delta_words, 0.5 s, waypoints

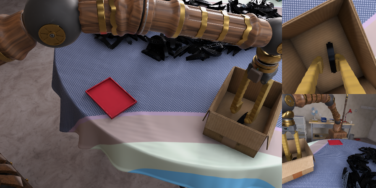R 355 771 590, 0 100 -1, 66 -1 -75, 34. Camera 828, 0 75 66, 100 0 0

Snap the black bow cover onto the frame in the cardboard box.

R up 100 tipaway 1
